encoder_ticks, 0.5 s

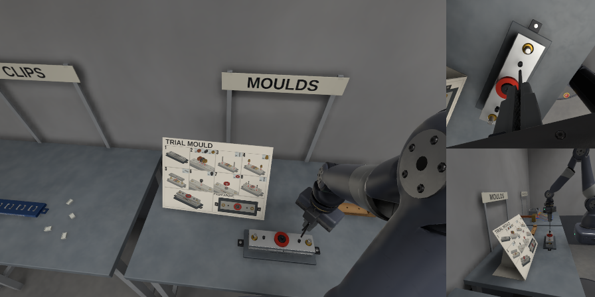R joints 2 22 115 1 45 -144, 374 -8 184, -1 1 -100, -63 -78 0, 4. Torso joints 586. Base. Camera 21 173 796, 70 17 -69, 24 -97 0
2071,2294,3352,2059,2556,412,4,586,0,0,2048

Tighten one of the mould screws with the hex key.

2075,2296,3355,2063,2546,400,0,586,0,0,2048
